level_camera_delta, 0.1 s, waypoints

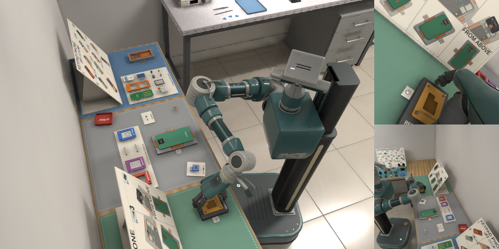R 95 1057 532, 0 100 0, -94 0 -35, 91, tips 15 -5 124, 24 98 126, 7 103 125, -10 42 60, -22 41 54. Base. Camera 1094, 0 76 65, 100 -1 0

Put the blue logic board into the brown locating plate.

R500472506500501501499t500499500i500500500m499497500r500499505l500499504 B500500500
